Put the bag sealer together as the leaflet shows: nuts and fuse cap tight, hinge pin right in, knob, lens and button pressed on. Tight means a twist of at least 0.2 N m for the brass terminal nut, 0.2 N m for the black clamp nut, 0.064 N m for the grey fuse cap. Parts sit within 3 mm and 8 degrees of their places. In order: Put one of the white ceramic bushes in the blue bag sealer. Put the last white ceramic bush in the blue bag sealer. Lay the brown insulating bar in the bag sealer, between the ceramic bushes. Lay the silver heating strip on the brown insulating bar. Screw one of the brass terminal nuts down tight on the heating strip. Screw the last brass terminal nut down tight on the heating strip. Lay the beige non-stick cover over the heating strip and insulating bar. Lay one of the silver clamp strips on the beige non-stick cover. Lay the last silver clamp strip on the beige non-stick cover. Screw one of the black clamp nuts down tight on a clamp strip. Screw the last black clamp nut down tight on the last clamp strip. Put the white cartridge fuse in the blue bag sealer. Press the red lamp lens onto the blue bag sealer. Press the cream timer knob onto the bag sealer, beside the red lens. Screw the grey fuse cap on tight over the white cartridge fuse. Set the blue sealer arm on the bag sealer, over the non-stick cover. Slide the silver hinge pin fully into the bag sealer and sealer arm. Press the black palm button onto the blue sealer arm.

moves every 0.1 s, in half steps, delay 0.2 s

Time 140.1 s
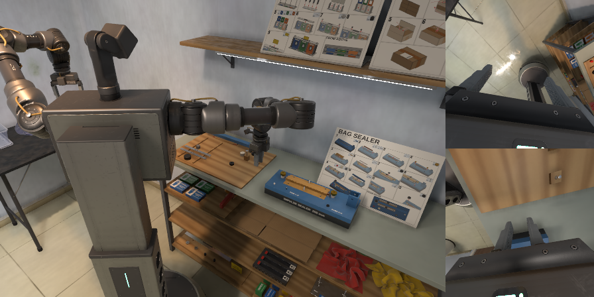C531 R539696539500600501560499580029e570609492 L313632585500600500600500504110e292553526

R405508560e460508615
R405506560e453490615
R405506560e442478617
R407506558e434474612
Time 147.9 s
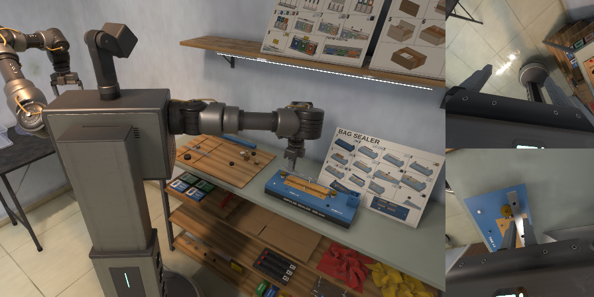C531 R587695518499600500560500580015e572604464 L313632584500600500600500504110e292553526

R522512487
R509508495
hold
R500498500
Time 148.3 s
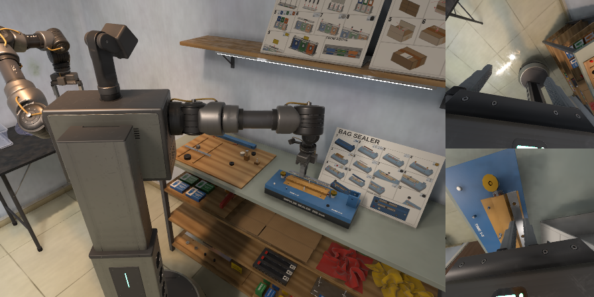C531 R593698514500600500559500580015e571603463 L313632585500600500600500504110e292553526

hold
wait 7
R497500499
hold
hold
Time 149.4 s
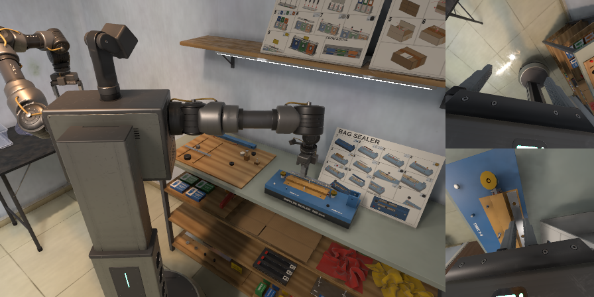C531 R593698514500600500559500580015e571603463 L313632585500600500600500504110e292553526

hold
R498504501
R498508501500502500500
R501506502500508500500
R502504503500514500500
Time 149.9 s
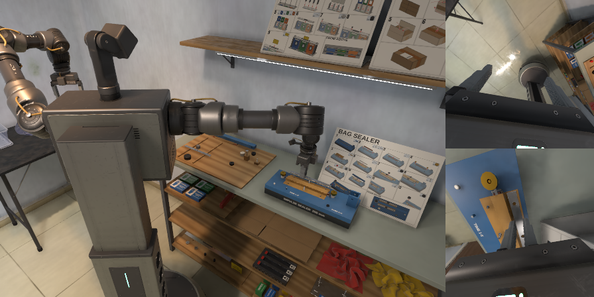C531 R593699514500600500560500580015e571603464 L313632585500600500600500504110e292553526

R502506503
R501508502
R500508500
R500508500
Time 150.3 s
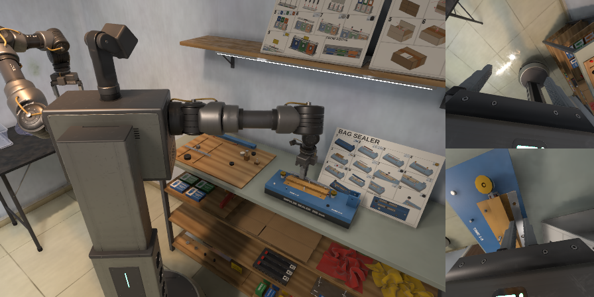C531 R593700515500600500565500576015e572603465 L313632585500600500600500504110e292553526

R499506498500498500500
R498502497500494500500
R498502497500490500500
R496502498500490500500
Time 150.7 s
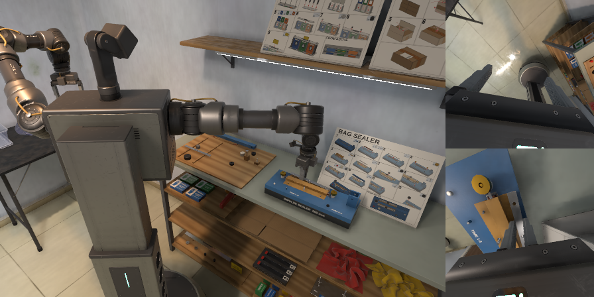C531 R593702515500600500564500577015e572604465 L313632585500600500600500504110e292553526

R497508499
R499512498
hold
hold
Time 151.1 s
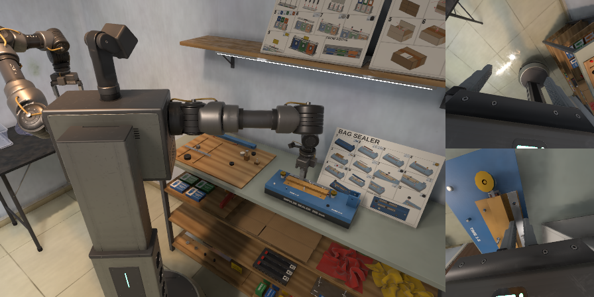C531 R593703514500600500560500580015e572604466 L313632584500600500600500504110e292553526

hold
R500500500500500500510
R501500502500500500504
hold
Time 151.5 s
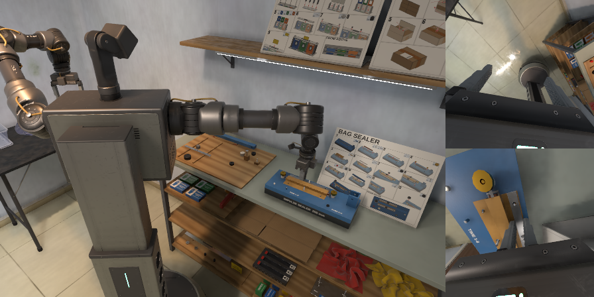C531 R593704514500600500560500580015e572604466 L313632585500600500600500504110e292553526

hold
L499500498
L499500498
R500500500
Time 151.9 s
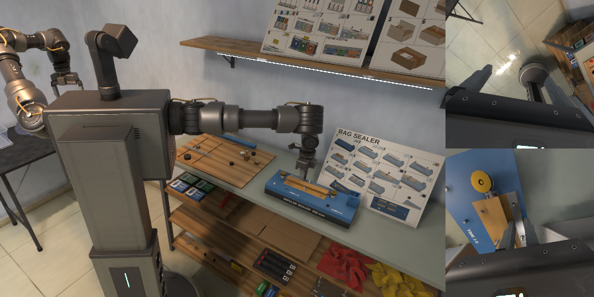C531 R593704515500600501560499580019e572604466 L313632585500600500600500504110e292553526

hold
hold
hold
R499488498
R496474500500500500503
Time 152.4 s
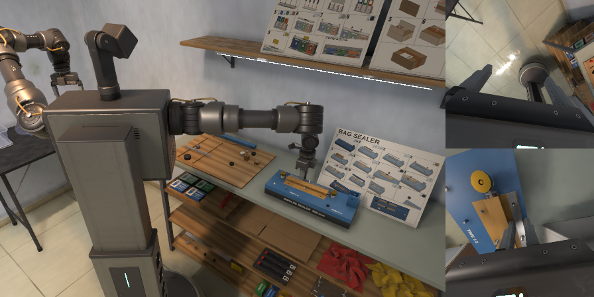C531 R593704515500600500560500580019e572604466 L313632585500600500600500504110e292553526

R485464509
R467460520
R440464536 L497500499
R417474552
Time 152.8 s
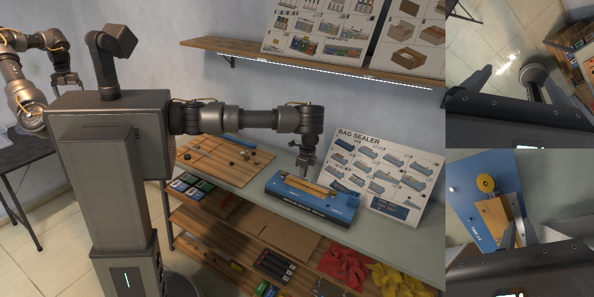C531 R591699516500600501560499580022e572603464 L313632585500600500600500504110e292553526

R408488560
R405498564
R404504562
R405508560
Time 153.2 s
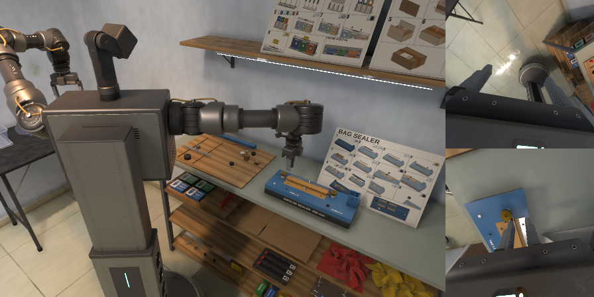C531 R574694527500600501560499580022e572604472 L313632585500600500600500504110e292553526

R405508560
R403508561
R404508562
R406508561e479516597
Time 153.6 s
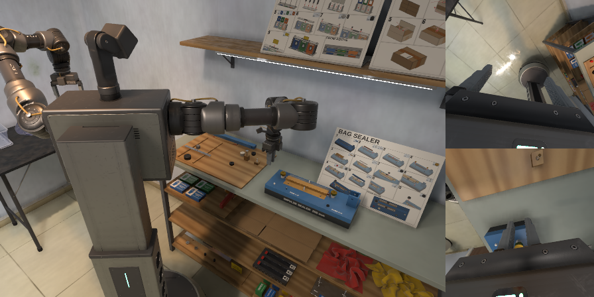C531 R553695540500600501560499580022e571609489 L313632584500600500600500504110e292553526

R405508560e470512602
R403508563e464506603
R403508561e456492606
R403506561e447480609
